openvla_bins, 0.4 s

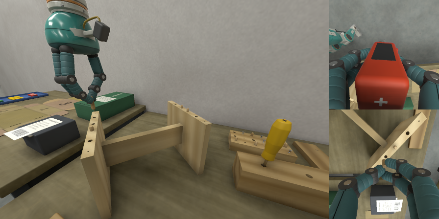R -171 -32 264, 1 95 32, -34 30 -89, 0, tips 0 -7 145, 12 9 147, -12 2 144. L -527 -48 -55, -1 94 35, -84 -20 51, 35, tips 0 25 144, 12 -27 146, -12 -27 146. Base. Head 0 22. Camera 1069, 0 -93 -38

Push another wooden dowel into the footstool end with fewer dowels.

122 130 127 128 128 128 1 128 128 128 128 128 128 128 128 128 128 128 128 128 128 128 40 128 128 128 128 128 128 128 128 128 128 128 128 128 128
